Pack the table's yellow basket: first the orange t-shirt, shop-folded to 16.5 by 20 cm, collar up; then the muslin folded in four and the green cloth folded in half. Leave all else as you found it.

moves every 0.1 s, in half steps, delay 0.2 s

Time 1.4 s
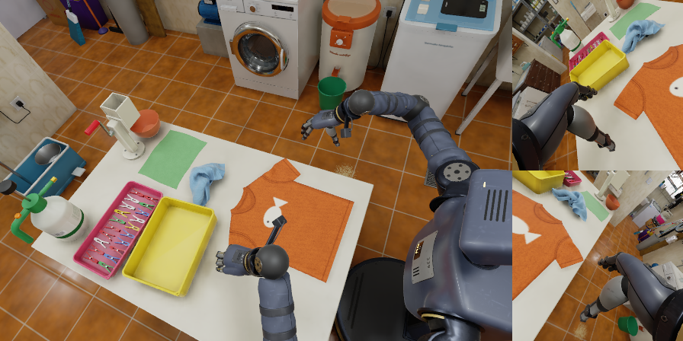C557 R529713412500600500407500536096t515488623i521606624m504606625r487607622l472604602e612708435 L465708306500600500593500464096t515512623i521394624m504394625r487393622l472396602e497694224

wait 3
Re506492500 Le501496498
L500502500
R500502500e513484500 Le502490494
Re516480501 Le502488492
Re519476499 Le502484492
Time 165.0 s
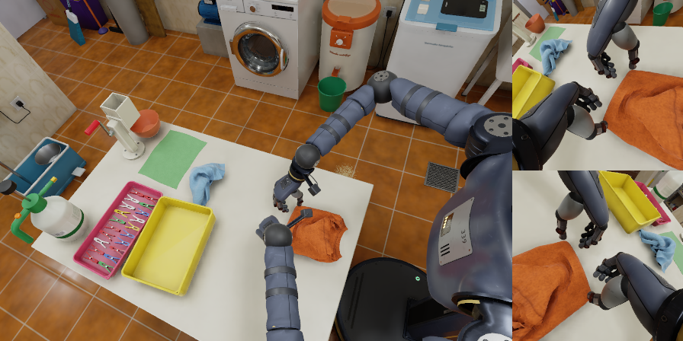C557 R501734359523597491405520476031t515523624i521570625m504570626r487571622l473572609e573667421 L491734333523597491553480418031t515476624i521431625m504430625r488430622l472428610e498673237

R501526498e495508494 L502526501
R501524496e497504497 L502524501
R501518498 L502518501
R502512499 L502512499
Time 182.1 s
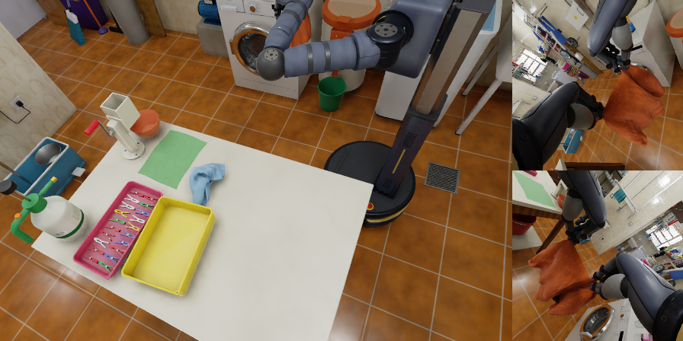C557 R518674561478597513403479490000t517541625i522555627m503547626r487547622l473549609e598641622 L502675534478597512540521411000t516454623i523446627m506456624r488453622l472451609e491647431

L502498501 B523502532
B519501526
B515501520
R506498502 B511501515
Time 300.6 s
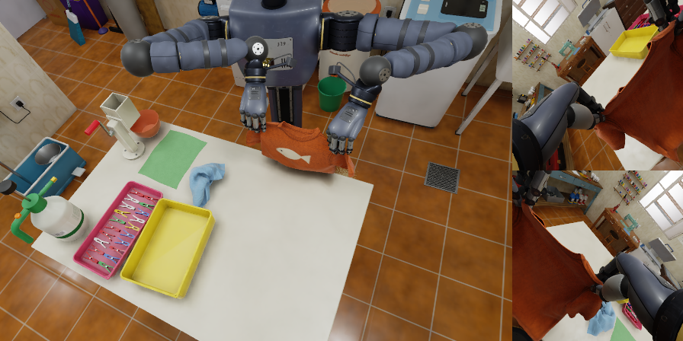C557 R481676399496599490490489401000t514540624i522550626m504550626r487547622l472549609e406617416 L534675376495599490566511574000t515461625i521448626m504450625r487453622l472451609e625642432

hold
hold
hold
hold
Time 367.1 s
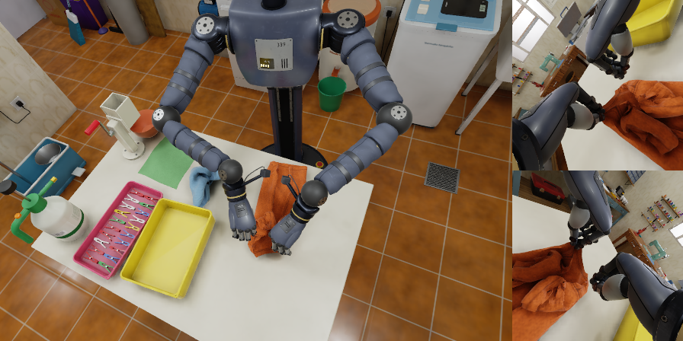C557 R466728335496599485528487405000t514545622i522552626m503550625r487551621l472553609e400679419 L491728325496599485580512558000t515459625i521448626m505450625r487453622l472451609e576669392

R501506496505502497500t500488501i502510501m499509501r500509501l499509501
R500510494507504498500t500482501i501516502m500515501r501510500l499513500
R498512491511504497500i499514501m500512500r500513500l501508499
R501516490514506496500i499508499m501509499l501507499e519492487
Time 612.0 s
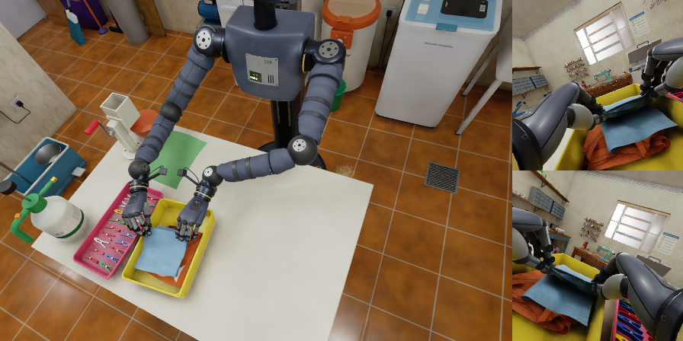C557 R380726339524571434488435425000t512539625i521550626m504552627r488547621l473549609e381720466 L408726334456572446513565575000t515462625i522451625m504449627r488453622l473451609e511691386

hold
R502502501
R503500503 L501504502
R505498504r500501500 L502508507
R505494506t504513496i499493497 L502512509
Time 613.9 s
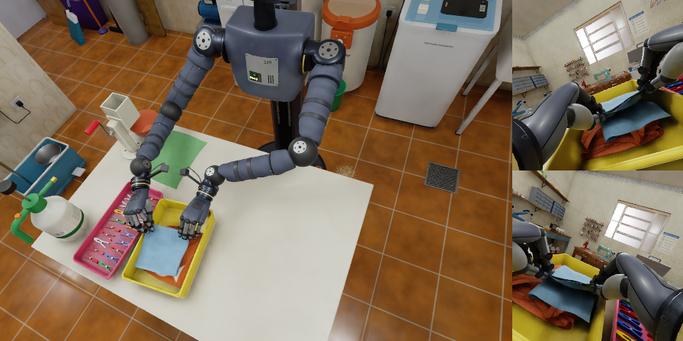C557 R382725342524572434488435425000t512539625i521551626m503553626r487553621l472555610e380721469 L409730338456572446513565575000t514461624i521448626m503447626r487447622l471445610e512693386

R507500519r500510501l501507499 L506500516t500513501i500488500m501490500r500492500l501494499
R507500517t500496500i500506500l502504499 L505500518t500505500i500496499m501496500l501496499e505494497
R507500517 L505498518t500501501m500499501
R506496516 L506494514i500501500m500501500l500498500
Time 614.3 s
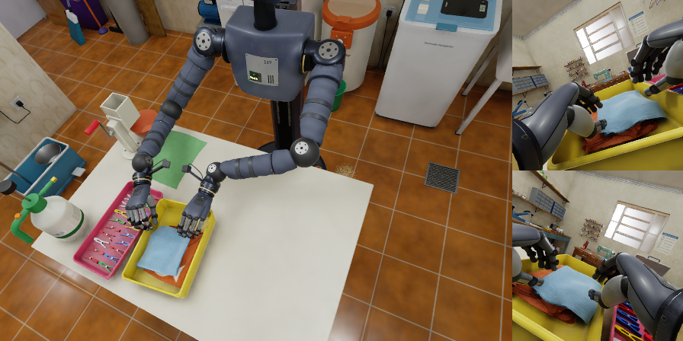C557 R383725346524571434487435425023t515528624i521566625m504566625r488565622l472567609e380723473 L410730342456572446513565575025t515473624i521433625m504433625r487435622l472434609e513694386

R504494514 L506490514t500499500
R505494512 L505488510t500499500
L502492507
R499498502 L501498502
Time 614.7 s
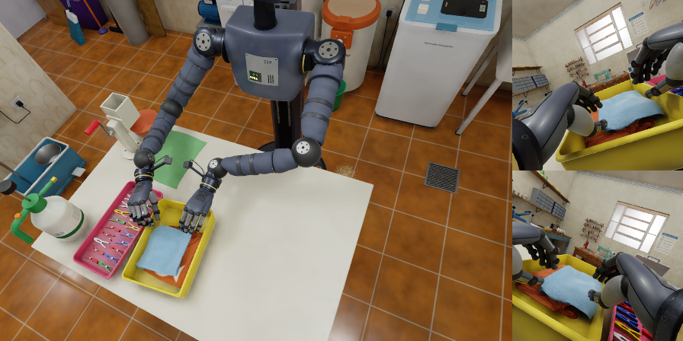C557 R384724349524571434487435425023t515527624i521566625m504566625r488566622l473569609e379723476 L412729344456572446513565575023t515472624i521434625m504434625r487434622l472431609e515693385

hold
hold
hold
hold
hold
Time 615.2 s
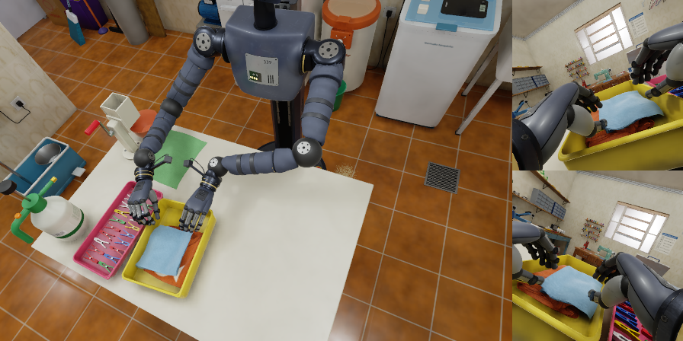C557 R384724349524571434488435425023t515527624i521566625m504566625r488566622l473569609e379723476 L412728345456572446513565575023t515472625i521434625m504434625r487434622l472431609e515693385

hold
R502494501504500501500t500494500i500506500m500506500r500507500l500506500 L499492502501500498500t500506500i500494500m500494500r500494500l500494500
R502486499507502504500t500485500i500515500m500514500r500514500l500514500 L499482502501502496500t500515500i500486500m500486500r500489500l500486500
R502476499511506505500t500482500i500519500m500516500r500513500l500518500 L500470500502504494500t500516500i500484500m500485500r500484500l500484500
R502472499513508506500t500486500m500513500r500512500 L502464501502504492500m500489500
R502468499517510507500r500508500 L503460503502504488500
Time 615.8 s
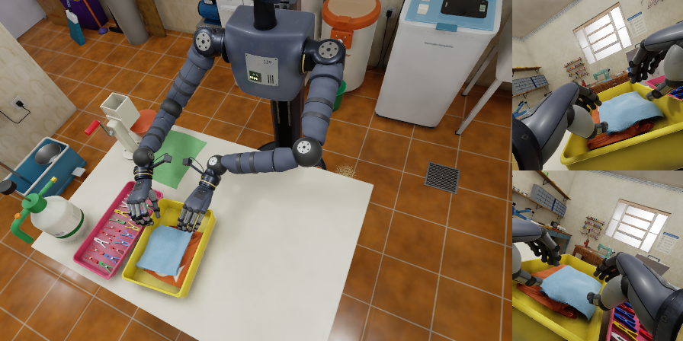C557 R384721349521575437488438422048t515515624i521579625m504578625r488578622l473582610e379723474 L411725345457573447515564576047t515484625i521422625m504422625r487423622l472419609e515691385

R503464497518512510500 L505458504502506486500m500498500e508460488
R502466499520512510500 L509462505502508486500e512458487
R504470499520512510500 L515466507504508487500e516462488
R504470499520512510500 L527470506504508487500e527464487
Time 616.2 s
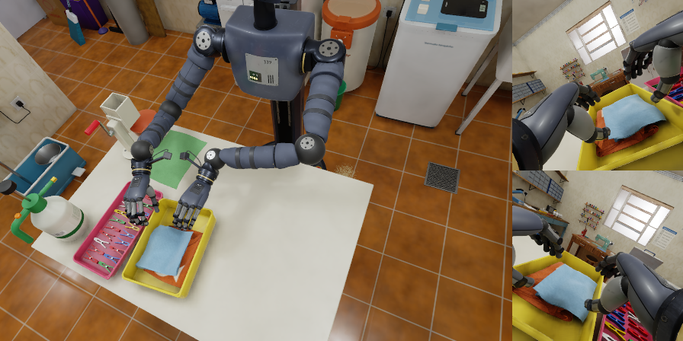C557 R384715349511584447484448416062t515508624i521586625m504585625r488586622l473588609e380720468 L413717346462578450524561576057t515489625i521417625m504417625r487417622l472415609e517683382

R504472501520512510500 L536472507503508484500
R503476503520512510500 L544478507503508484500
R504478501520512510500 L548478508505508485500
R502482501516510509500 L546484508504506487500
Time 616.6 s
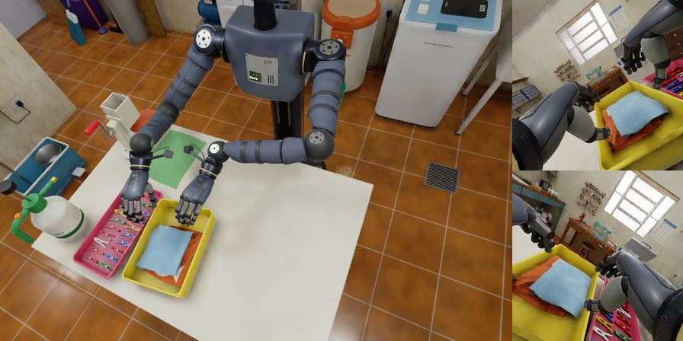C557 R384709350500591459480460411062t515508624i521586625m504585625r488586622l473588609e380714461 L420711347468583454535556575057t515489625i521417625m504417625r487417622l472415609e525676379

R502486501513508506500 L540490506503506489500
R501492502511504505500 L530494505500504492500
R501494502507502504500 L522496504500502494500
L512500502501502496500
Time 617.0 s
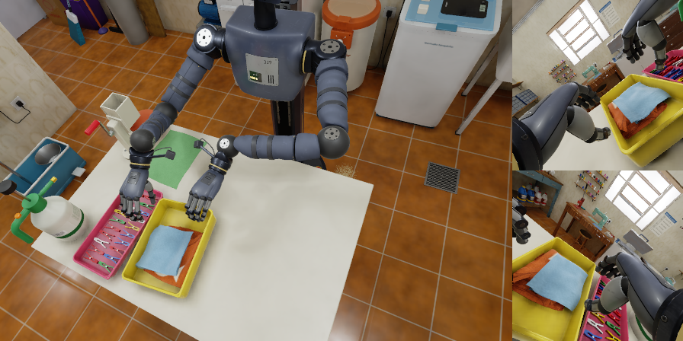C557 R384706350493595469476468408062t515508624i521586625m504585625r488586622l473588609e381710456 L429709349473586456543551574057t515489625i521417625m504417625r487417622l472415609e533672378

R500498500
hold
hold
B499500500
B491500500
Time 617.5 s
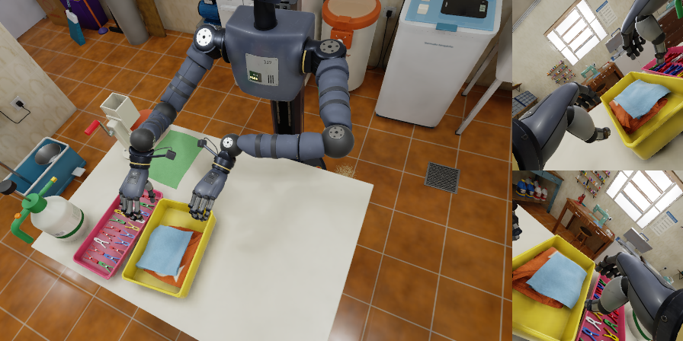C557 R384706350492595470476469408062t515508624i521586625m504585625r488586622l473588609e381709455 L431709349474587457544550574057t515489625i521417625m504417625r487417622l472415609e534671378

B476500499
B461500497
B451501495
B447501495
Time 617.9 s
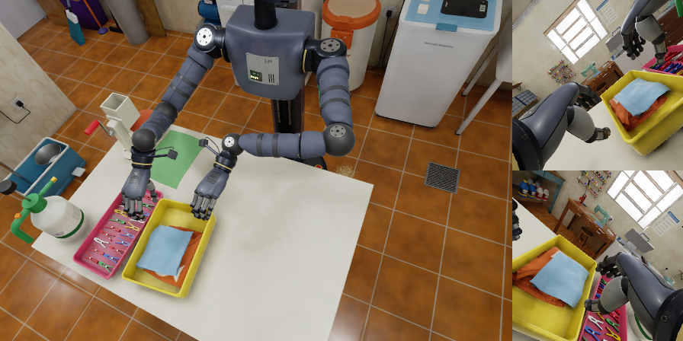C557 R387707354493595471477470407062t515508624i521586625m504585625r488586622l473588609e384709463 L433710353475587458544549575057t515489625i521417625m504417625r487417622l472415609e539671387

B449501496
B458501498
B473501499
B489501500
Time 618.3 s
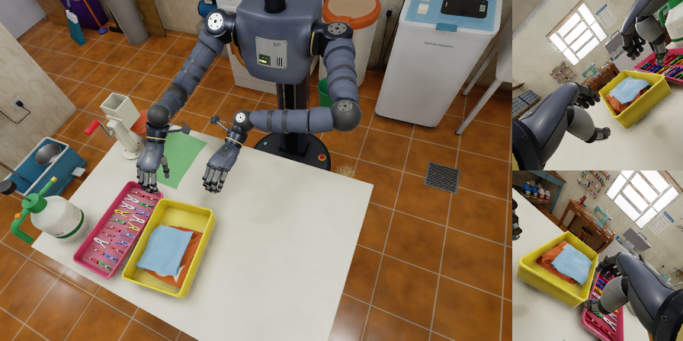C557 R395704379492595469476468408062t515508624i521586625m504585625r488586622l473588609e392709484 L441707378474586456544551574057t515489625i521417625m504417625r487417622l472415609e545671406

hold
hold
hold
hold
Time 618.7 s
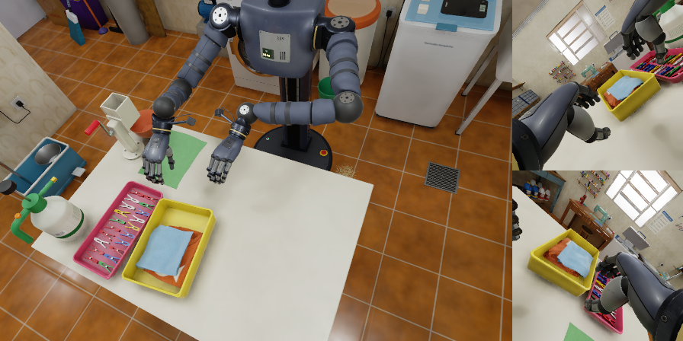C557 R395706382492595470475469408062t515508624i521586625m504585625r488586622l473588609e393709487 L442709380474587457545550574057t515489625i521417625m504417625r487417622l472415609e546671409

hold
hold
hold
hold
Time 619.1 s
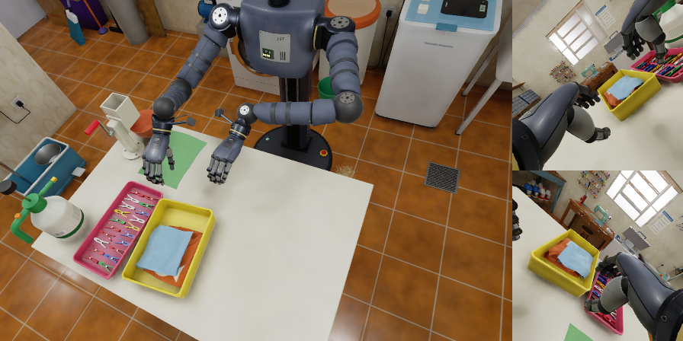C557 R396706382492595470476469408062t515508624i521586625m504585625r488586622l473588609e393709486 L442709380474587457545550574057t515489625i521417625m504417625r487417622l472415609e546671409

hold
R500500508502500501500 L510500509498500501500 B500500500
R499504516504500499500 L520504517497502503500
R498506527507500498500 L532508526497502503500
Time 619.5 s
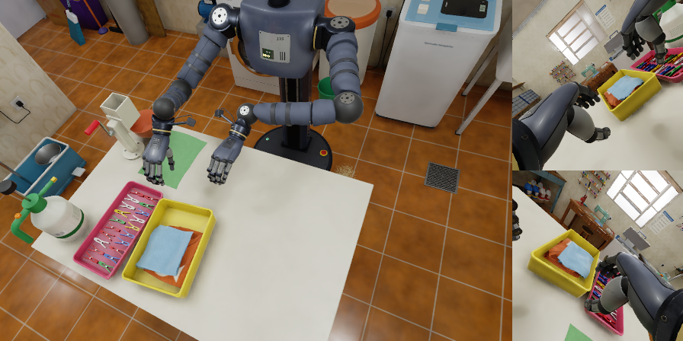C557 R396706382492595470476469408062t515508624i521586625m504585625r488586622l473588609e392709486 L442709380474586457545550574057t515489625i521417625m504417625r487417622l472415609e547672409

R500508535507498498500 L541510536494502505500
R497510543509498498500 L550514542492504506500e549512502
R496514547511500497500 L554516548490504505500
R496516547511500497500 L558518549489504507500
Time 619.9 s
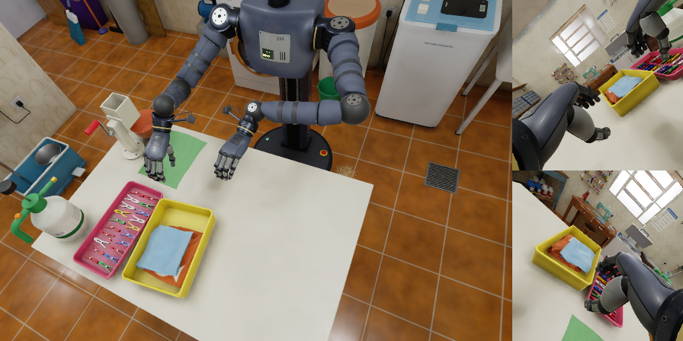C557 R396708388493596475476474406062t515508624i521586625m504585625r488586622l473588609e390711491 L450711386471584454544554571057t515489625i521417625m504417625r487417622l472415609e555674409

R499520546511498497500 L558520549491504508500
R499520546511498497500 L558522549491504508500e553522512
R499520546509498497500 L556522550489504507500
R499522544509500498500 L553524552489504507500
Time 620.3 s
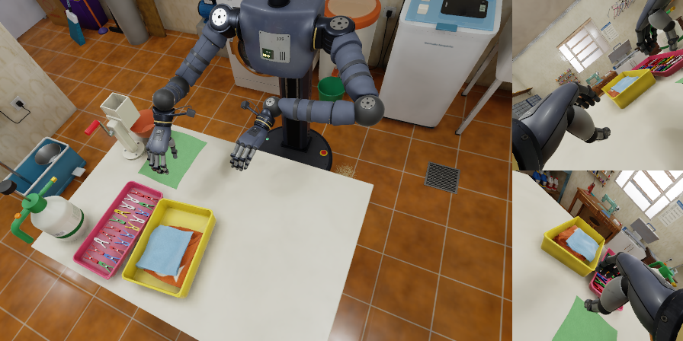C557 R395712398495598483476482405062t515508624i521586625m504585625r488586622l473588609e387712497 L462714397465578449543562566057t515489625i521417625m504417625r487417622l472415609e567680411

R500526542509500498500 L553526552489504507500
R500526540507500498500 L554528550489504507500e544528520
R500526540507498498500 L554530550489504507500e542526521
R500528540507498498500 L552532549489504507500e542532525
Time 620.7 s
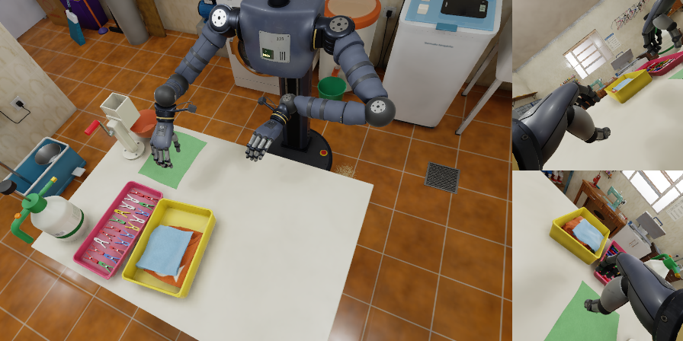C557 R395717408497599489476488404062t515508624i521586625m504585625r488586622l473588609e385715504 L474719407459572444541570559057t515489625i521417625m504417625r487417622l472415609e577687415

R501530538507500498500 L550532549489504507500e544534528
R502532536506500500500 L550534549489506507500e541528529
R502536534506500500500 L550538549489506507500e539528531
R502538534505500497500 L549540546489504509500e534530531
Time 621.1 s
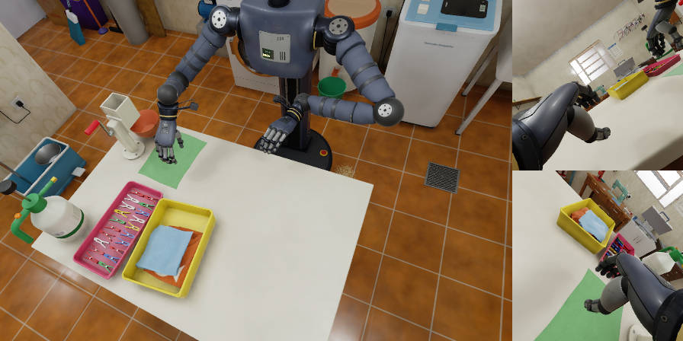C557 R396723417498600493477493403062t515508624i521586625m504585625r488586622l473588609e384717512 L485726418453565440539576552057t515489625i521417625m504417625r487417622l472415609e586693421

R501538532505498497500 L547540546489504509500e536534538
R500536527 L539536543489504507500e539536543
R501532523502500501500 L535532538492504506500e535532542
R503524518 L527526527494504505500e527520533
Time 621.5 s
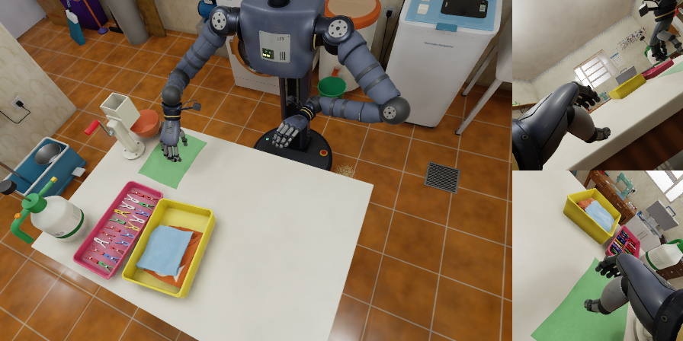C557 R396731424499600497478497403062t515508624i521586625m504585625r488586622l473588609e383719520 L495734428447557437535582544057t515489625i521417625m504417625r487417622l472415609e594700429

R500516513 L518518518495502503500e518514522
R500508506 L508510509
hold
L500500500
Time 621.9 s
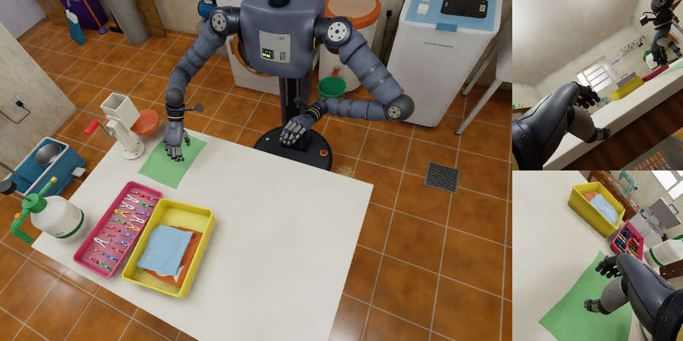C557 R396736427499600497477497403062t515508624i521586625m504585625r488586622l473588609e384721524 L500738433444552435534585540057t515489625i521417625m504417625r487417622l472415609e598704434

hold
hold
R500502500502500499500
R500506500
R500512500
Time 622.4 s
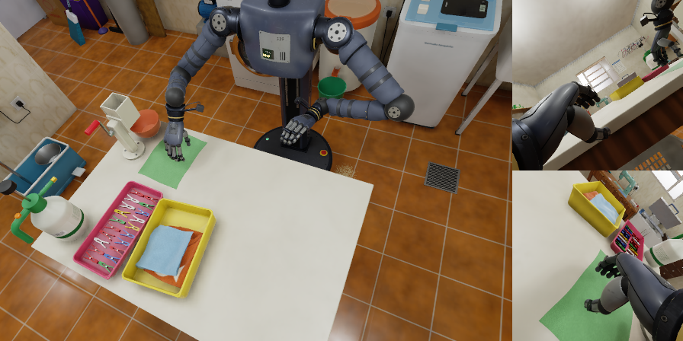C557 R396736427499600498477497403062t515508624i521586625m504585625r488586622l473588609e384721523 L500739433444552435534585540057t515489625i521417625m504417625r487417622l472415609e599704434

R500516500
R500520500502500501500
R500520500
R498520499
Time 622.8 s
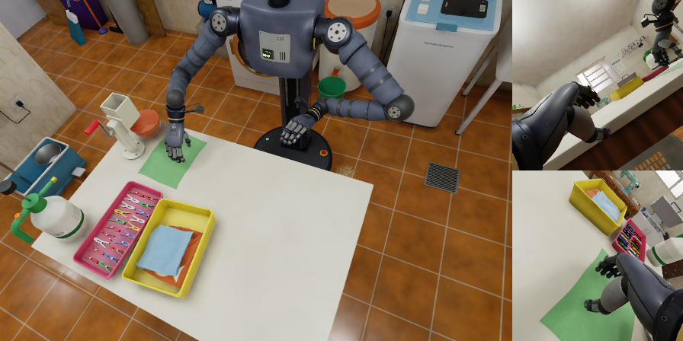C557 R396739427500600499477499403062t515508624i521586625m504585625r488586622l473588609e384722524 L500739433444552435534585540057t515489625i521417625m504417625r487417622l472415609e599704434

R500516500502500499500
R500512500
R500508500
R500506500
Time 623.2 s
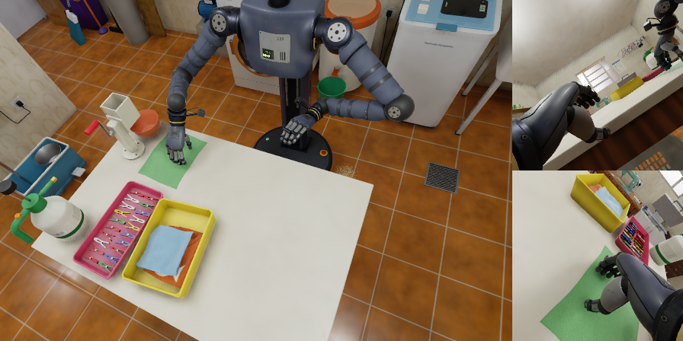C557 R396743427500600500478500403062t515508624i521586625m504585625r488586622l473588609e385722524 L500739433444552435534585540057t515489625i521417625m504417625r487417622l472415609e599704434

hold
hold
hold
R500502500
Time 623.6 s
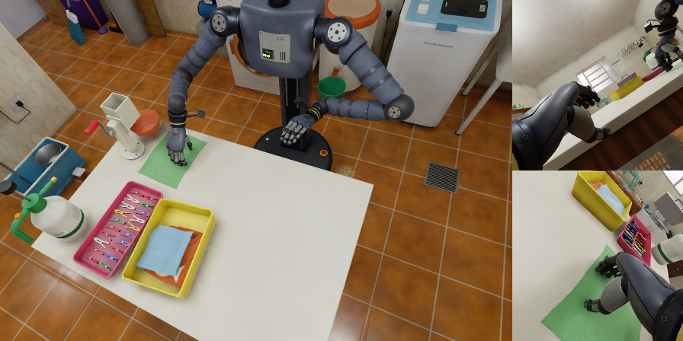C557 R396744427500600500477501403062t515508624i521586625m504585625r488586622l473588609e385723525 L500739433444552435534585540057t515489625i521417625m504417625r487417622l472415609e599704434

R500504500
R500504500
R500504500
hold
Rm500501501
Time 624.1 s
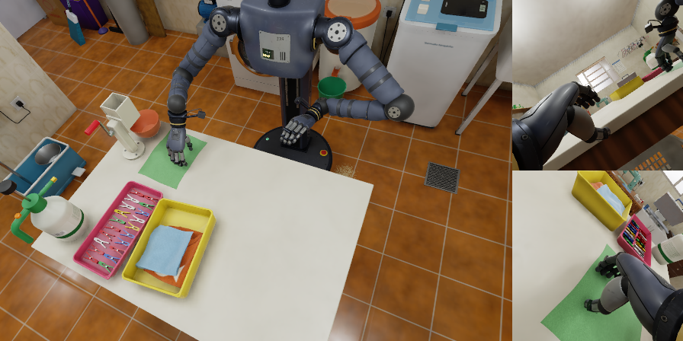C557 R396744427500600500477500403062t515508624i521586625m504585625r488586622l473588609e385723525 L500739433444552435534585540057t515489625i521417625m504417625r487417622l472415609e599704434

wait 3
R504504499m500502501
R511504497
R521504494
R530506490
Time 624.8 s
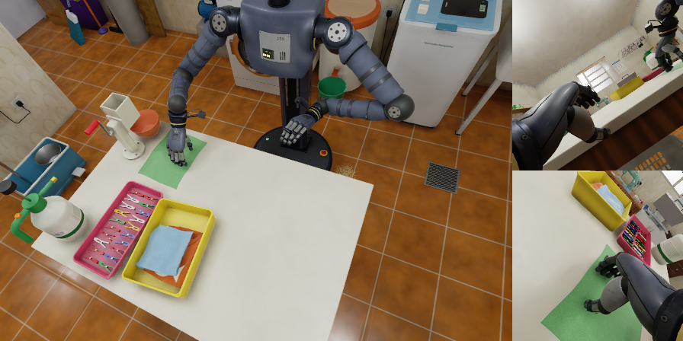C557 R397744427500600500477500403062t515508624i521586625m504585625r488586622l473588609e386723525 L500739434444552435534585540057t515489625i521417625m504417625r487417622l472415609e598704434

R540506487
R548506485502498499500
R553506485
R553506485
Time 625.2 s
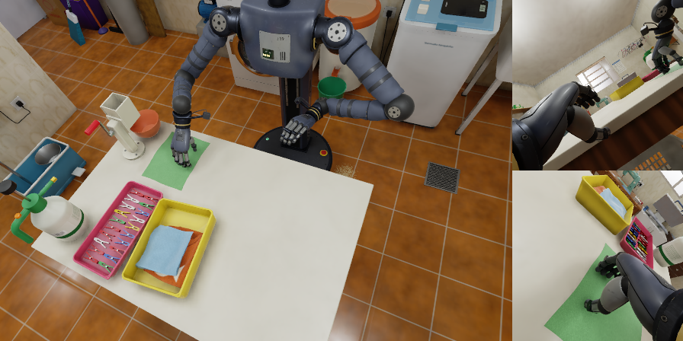C557 R403744425500600500477500403063t515508624i521586625m504586625r488586622l473588609e389725520 L500738434444552435534585540057t515489625i521417625m504417625r487417622l472415609e598704434

R552506487
R552506487502498499500
R552506487
R552506487
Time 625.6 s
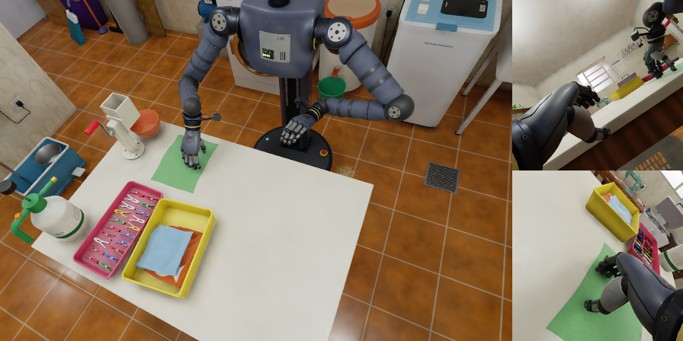C557 R414744422500600500478500402063t515508624i521586625m504586625r488586622l473588609e393728514 L500739434444552435534585540057t515489625i521417625m504417625r487417622l472415609e598704434

R554506487m501501500
R554506487502498499500
R554506487
R552504487
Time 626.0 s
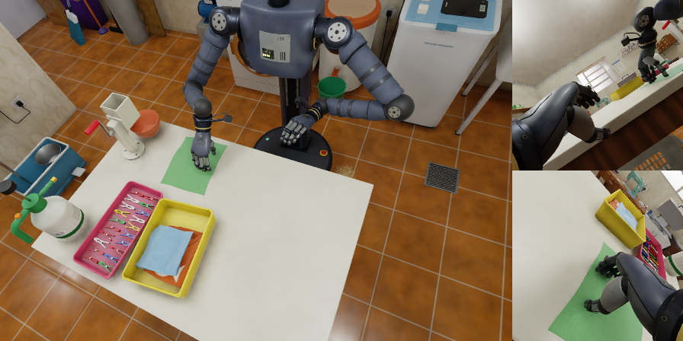C557 R425744419500600500479500402063t515508624i521586625m504586625r488586622l473588609e399730508 L500739434444552435534585540057t515489625i521417625m504417625r487417622l472415609e598704434

R552506488500498500500
R552506488m500500501
R553506489502498499500
R553504489
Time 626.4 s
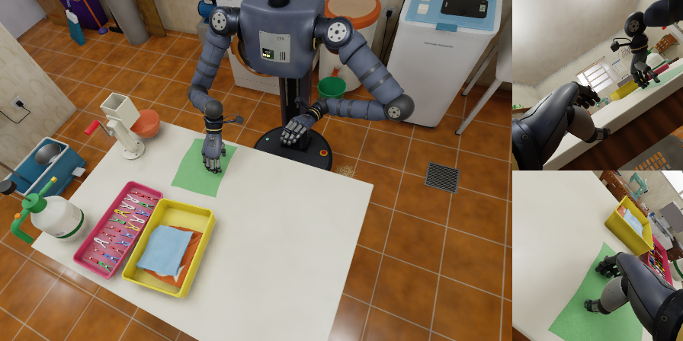C557 R436744416500600499480499402063t513508624i521586625m504586625r488586622l473588609e405732502 L500738434444552435534585540057t515489625i521417625m504417625r487417622l472415609e598704434

R553506489
R553506491
R552506493
R553506491
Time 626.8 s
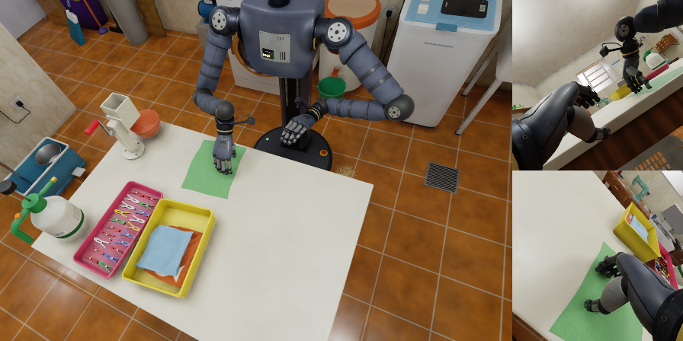C557 R447744413500600500480500402063t515508624i521586625m504586625r488586622l473588609e412733496 L500739434444552435534585540057t515489625i521417625m504417625r487417622l472415609e598704434

R553506491502498501500
R554506493
R554506493502498499500
R554506493m501500501
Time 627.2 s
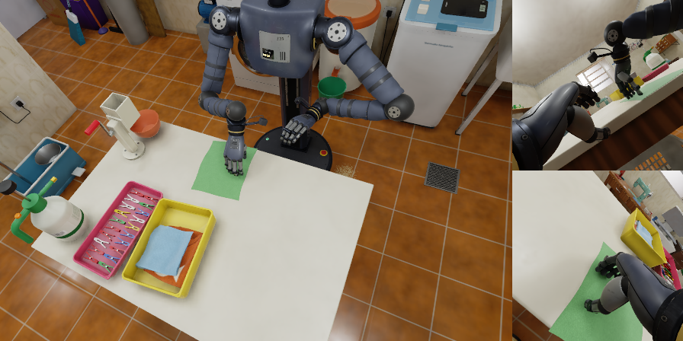C557 R457744411499600500481500402063t514508624i521586625m504586625r488586622l473588609e419733491 L500739434444552435534585540057t515489625i521417625m504417625r487417622l472415609e598704434

R550506494501498498500
R545506495
R537506496
R528506498
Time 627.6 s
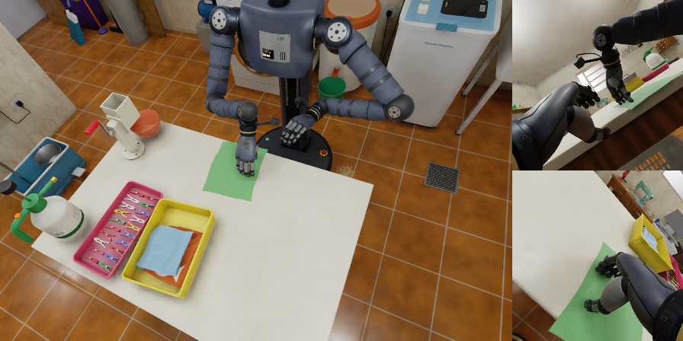C557 R468744410500600499482499402062t515508624i521586625m504585625r488586622l473588609e426734488 L500739434444552435534585540057t515489625i521417625m504417625r487417622l472415609e598704434

R517506499
hold
R502506501m501501500
Rt501500500
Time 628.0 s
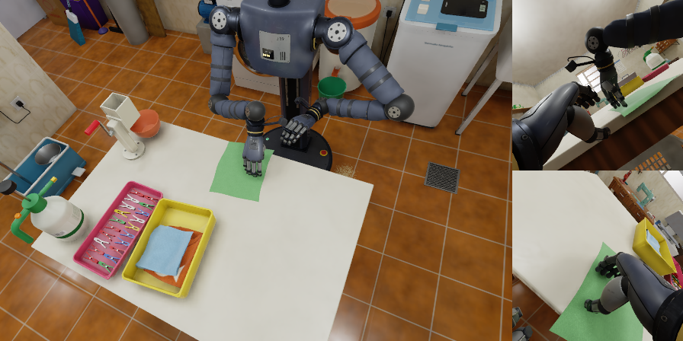C557 R473744409500600499482499402062t515508624i521586625m504585625r488586622l473588609e428733486 L500739434444552435534585540057t515489625i521417625m504417625r487417622l472415609e598704434

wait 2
R502508501499500502500t501500500m500501501
R502508501498500501500
hold
R499508502
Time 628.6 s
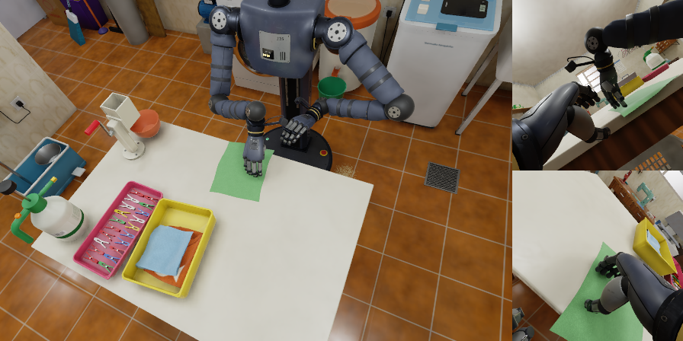C557 R473744410499600499482499402063t514508624i521586625m505586625r488586622l473588609e429734486 L500738434444552435534585540057t515489625i521417625m504417625r487417622l472415609e599704434

R498508501500502500500t503500501
R495508503500506500500m499500500
R494508506500508500500
R493508508500510500500
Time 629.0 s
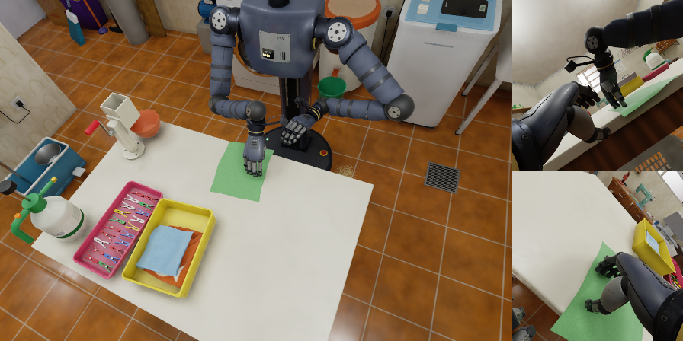C557 R473744410500600498480498402062t515509625i521586625m504586626r488586622l473588609e429734487 L500739434444552435534585540057t515489625i521417625m504417625r487417622l472415609e599704434

R491508508500512500500
R493508508499512502500m500499500
R493508508499510502500t499497499
R493508508500508500500t499496499
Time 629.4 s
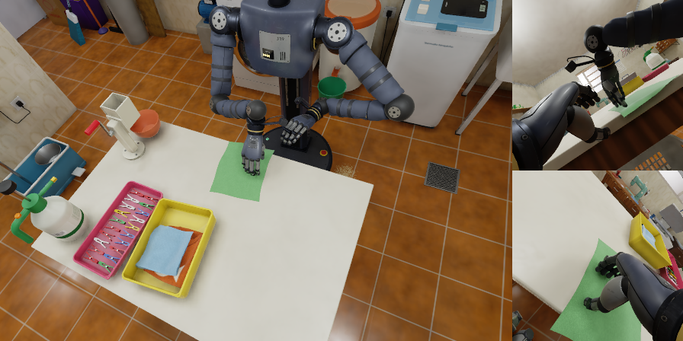C557 R471744411500600499472499404060t517511625i521586625m504586626r488586622l473588609e429734487 L500739433444552435534585540057t515489625i521417625m504417625r487417622l472415609e599704434

R496506507500506500500t498495499
R496506505499504502500t498496500
hold
Rt498498500
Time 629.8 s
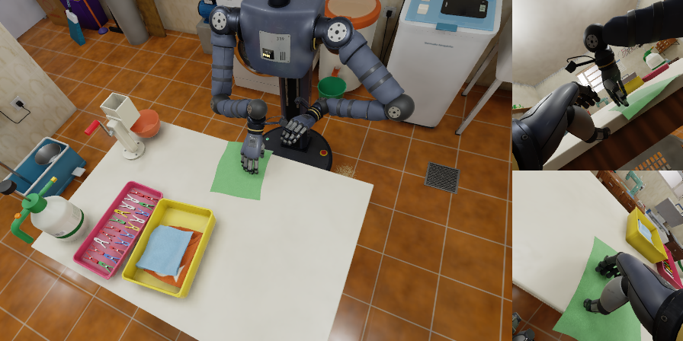C557 R471744412500600498468498405063t516508624i521586625m504586626r488586622l473588609e430735488 L500739433444552435534585540057t515489625i521417625m504417625r487417622l472415609e599704434

Rm500500499
hold
R498502501t498499500
R496494505498500501500 L498502499
R493484510493498502500t498500501m500500501 L496502501
R491476516489498503500t500501500 L493504502
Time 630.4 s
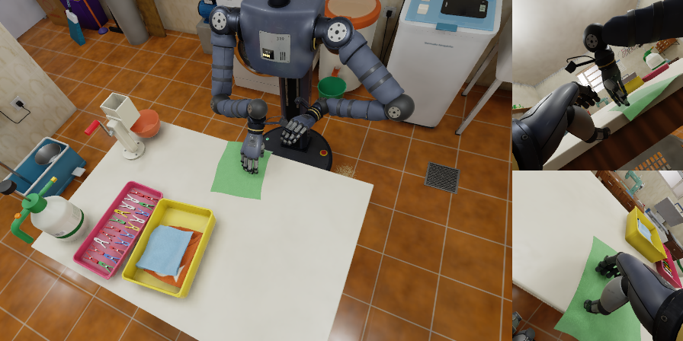C557 R470744413499600498468498405064t514506624i521586625m504585625r488586622l473588609e430735488 L500739433444552435534585540057t515489625i521417625m504417625r487417622l472415609e598704434

R484478526486496504500t501502500 L491506503498500501500
R474490538482496505500 L489508503496500505500
R467498546481494507500 L487508502494500506500
R467500548481494507500 L487508502493498508500
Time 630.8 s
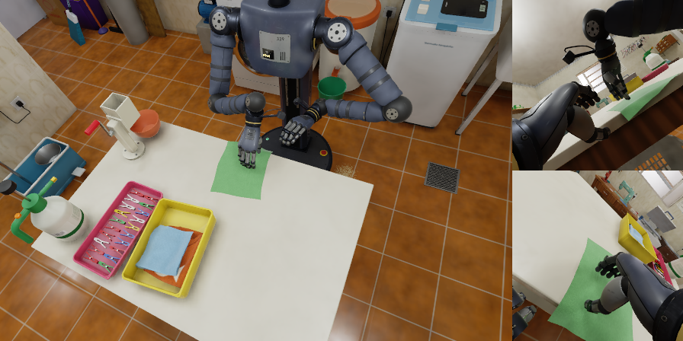C557 R467740418497599488470487405062t515508624i521586625m504585626r488586622l473588609e424737494 L498740434443550435532586539057t515489625i521417625m504417625r487417622l472415609e596706434

R467500546482496505500 L488508505491498508500
R467502546484496504500e445502565 L491510503491498510500
R465502546484496504500e442496568 L489508503491498510500
R461502545482496505500e444494573 L486510504490498512500
